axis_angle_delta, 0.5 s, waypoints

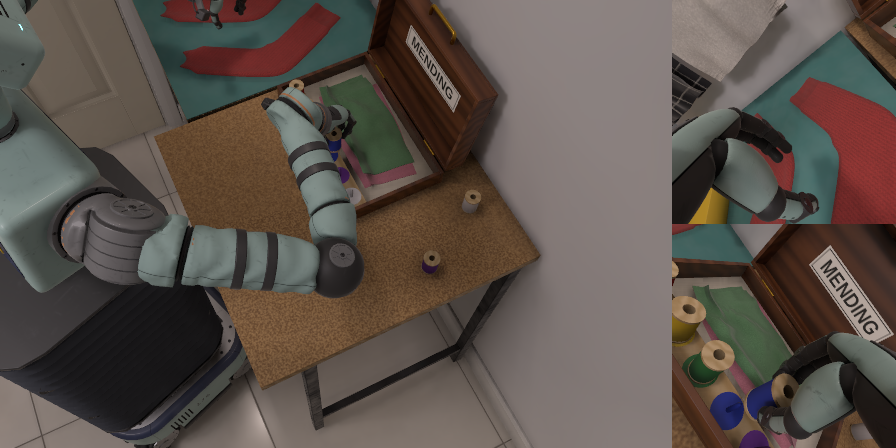R 518 -201 100, 0 0 -100, 100 -10 0, 25, tips 12 21 104, 18 59 105, 3 59 105. L 569 164 122, 1 0 -100, -100 0 -1, 44, tips 13 -11 104, 17 -68 105, 3 -68 105. Base. Camera 8 -716 1189, 31 31 -90, 70 -71 0

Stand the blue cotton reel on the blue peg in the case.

right position: -0.4 1.0 0.0; rotation: 0.36 0.64 0.67 0.2; gripper: 1.0; thumb: 0.1 1.0 -0.2; index: 0.0 -0.8 -0.1; middle: 0.1 -0.3 -0.1
left position: 0.0 -0.1 0.0; rotation: -0.94 -0.32 -0.13 0.1; thumb: 0.0 0.0 0.0; index: 0.0 0.0 0.0; middle: 0.0 0.0 0.0
base: 0.0 0.0 0.0
